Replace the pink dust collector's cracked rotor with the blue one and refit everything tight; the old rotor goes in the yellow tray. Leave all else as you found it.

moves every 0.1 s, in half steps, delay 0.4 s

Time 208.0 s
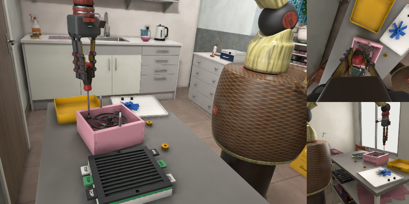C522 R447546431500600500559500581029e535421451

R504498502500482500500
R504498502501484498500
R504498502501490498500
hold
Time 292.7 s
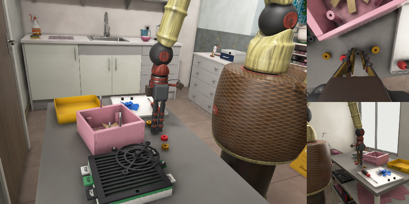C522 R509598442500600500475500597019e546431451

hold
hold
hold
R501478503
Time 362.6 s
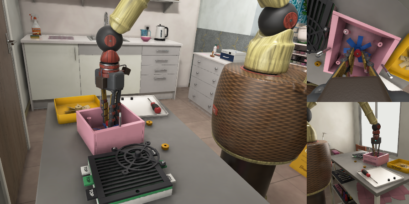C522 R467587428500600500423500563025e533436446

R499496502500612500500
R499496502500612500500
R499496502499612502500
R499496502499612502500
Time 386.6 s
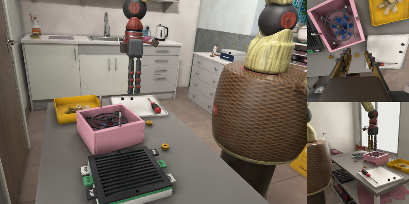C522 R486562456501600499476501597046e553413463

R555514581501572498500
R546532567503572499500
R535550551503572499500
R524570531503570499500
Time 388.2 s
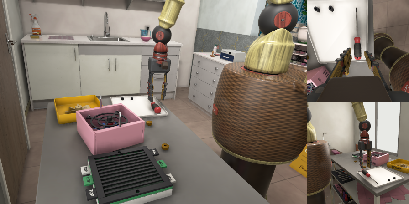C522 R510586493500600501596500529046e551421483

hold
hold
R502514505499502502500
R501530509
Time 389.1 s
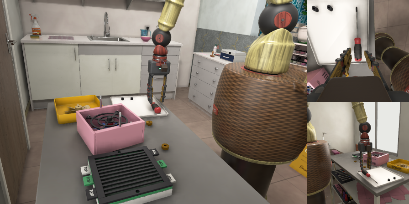C522 R510590494500600500596500529046e549424484

hold
R502496501
R502496501502500501482
hold
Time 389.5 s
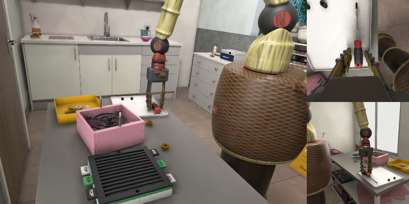C522 R509598494501600500596500528046e544430486

hold
hold
hold
hold
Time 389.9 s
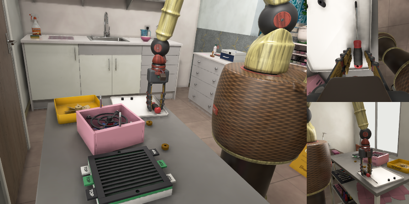C522 R509599494500600500596500528046e544431486

hold
hold
hold
R502496501499500502495
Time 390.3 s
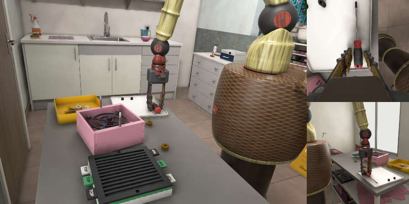C522 R509599494500600501596500528038e544431486

hold
hold
hold
hold
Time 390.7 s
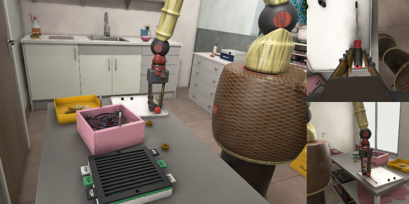C522 R509599494500600501596500528031e544431486

hold
R503476499
R503454499
R500432500
R503422499
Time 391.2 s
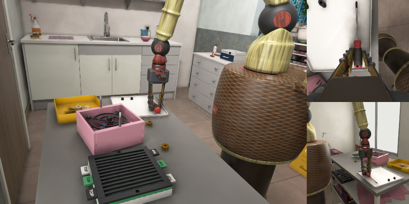C522 R509599494500600500596500528031e544431486

R496420498
R493428497499498497500
R483446495497484497500
R475464492493470497500
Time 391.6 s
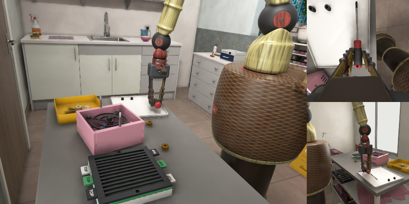C522 R509590494499600500596501528031e549424485

R468480489491458496500
R461488488491450496500
R460490486492446494500
R459490485492446494500
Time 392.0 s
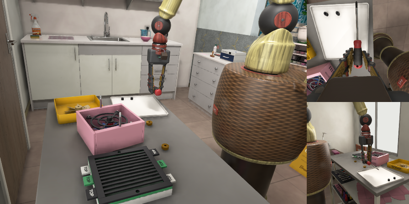C522 R507575494500600500594500533031e557414482

R459492485492446492500
R458492487492446492500
R458492487494446493500
R456492486495448491500
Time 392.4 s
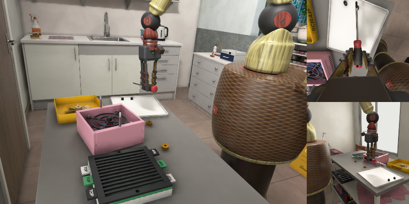C522 R499573491506600494577500564031e552416482

R459492485497448490500
R459492485497446492500
R458492487497446490500
R458492487499446491500
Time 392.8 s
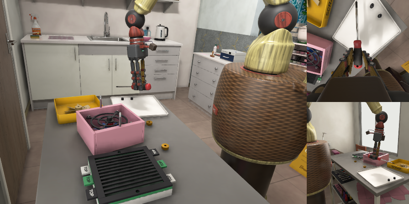C522 R489571487515599493545500589031e544421481

R458494487502448490500
R458492487502448490500
R458492487502446490500
R458492487503446493500
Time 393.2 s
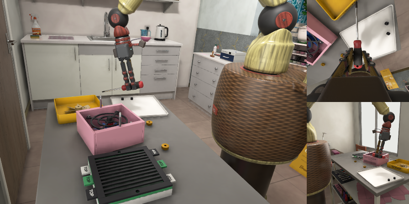C522 R480570484525597499506500600031e536427477

R457492489505446493500
R457492489506446492500
R457492489508448492500
R457492489507448494500
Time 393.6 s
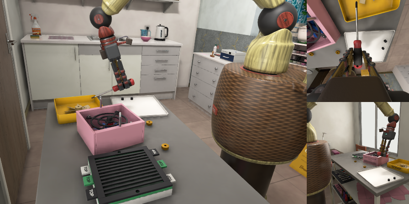C522 R470569481531594511466500594031e528434471

R457492489507446494500
R459492490509446495500
R456492491510446497500
R454492490510446497500
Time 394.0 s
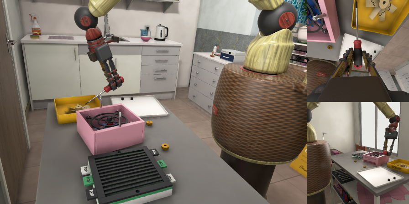C522 R460568478530591528431500573031e524440463

R455492488510446497500
R456492491511446500500
R454490490510446502500
R457490489510446502500
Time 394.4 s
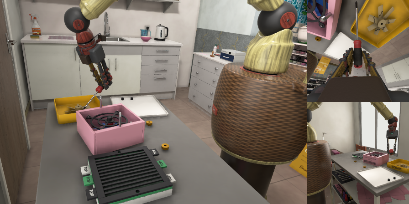C522 R450567475519588544408500540031e522443456

R455492488510446502500
R457494489509446504500
R457492489508446506500
R462492487508448506500
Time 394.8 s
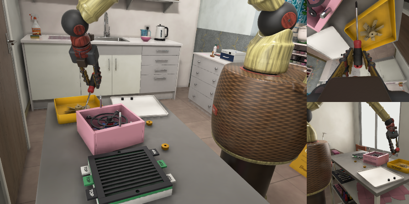C522 R439566472500584555400500500031e523444450

R481498479505464504500
R499500471499480502500
R516494467493490497500
R523482466486496492500
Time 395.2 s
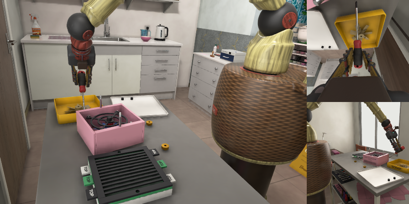C522 R429565469476579556408500460031e525442448

R526466468477500486500
R528460468472502480500
R528456464468502478500
R529460460466500477500
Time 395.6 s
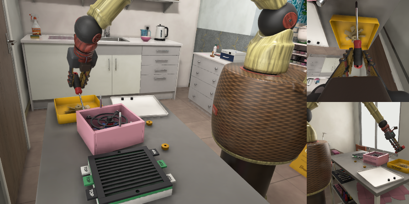C522 R427565463465579551418500443031e528439446

R530464458466500477500
R531470456464500477500
R532474455464500477500
R531478456467502480500
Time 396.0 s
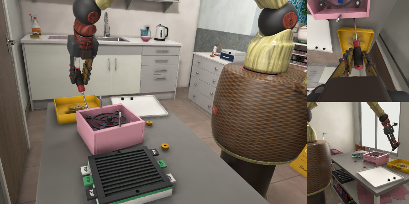C522 R433558455475590536418500443031e532430449

R526480468474502485500
R520480478481500488490
R511486489488500493500
hold
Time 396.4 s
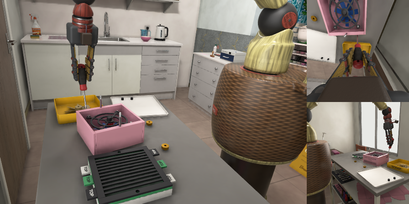C522 R439552445491599514418501443030e533425452

hold
hold
hold
hold
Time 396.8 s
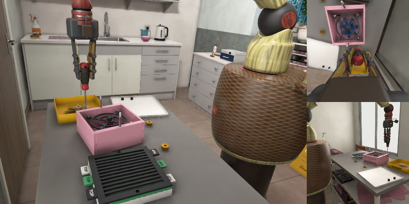C522 R443549440500600501418500443030e533424454

hold
hold
hold
R505496504
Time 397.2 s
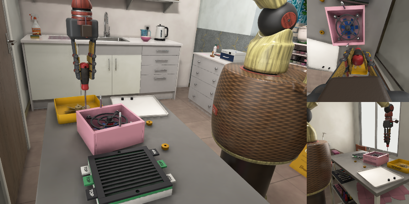C522 R443549440500600500418500443029e533424454

hold
hold
R504494502
hold
R504494502500498500500
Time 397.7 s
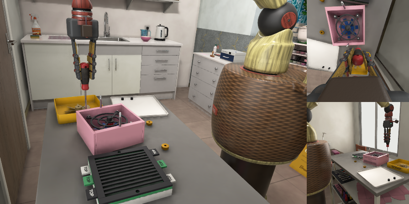C522 R443549440500600500418500443029e533424455

R500486506498492499500
R498472510498482499500
R498458510500464500500
R500452504502448501500
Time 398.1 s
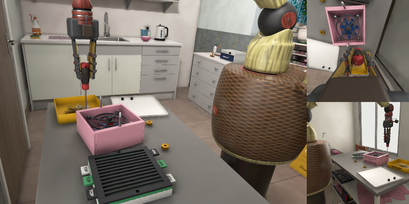C522 R443549440500600500418500443029e533424455

R505458493500444500500
R511470485500446500500
R517484475500444500500
R521492465499442502500
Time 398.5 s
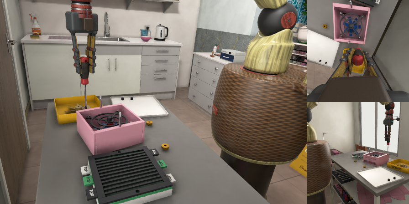C522 R443543441500600500431500428029e534422456

R522496463499446502500
R519496469500456500500
R511496485498474499500
hold
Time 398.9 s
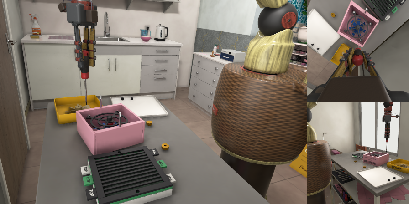C522 R445538437500600500467500406029e537419454

hold
R503496503
R504498502
R506508502502496501500
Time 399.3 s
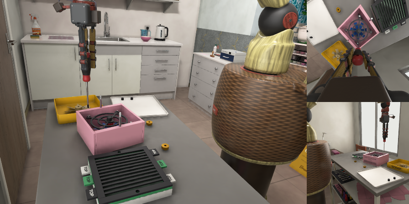C522 R448538431500600500494500400029e539418451

R504520506502494501500
R504526506500494500500
R504526506
R505520504500498500500
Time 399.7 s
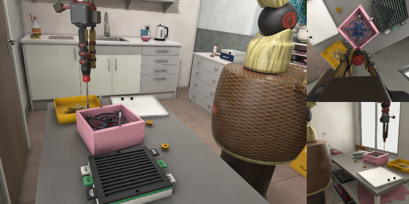C522 R448538431500600500494500400029e539418451

R503514503
R504508502
R504506502
R505506504
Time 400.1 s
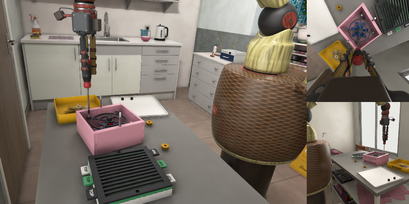C522 R448545432500600500497500400029e537420451

R503506503
hold
hold
R506506502500524500500
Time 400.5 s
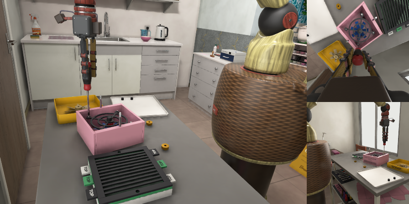C522 R448546432500600500498500400029e537421451

R506506502500548500500
R506504502500556500500
R504504502500562500500
R504504502500584500500
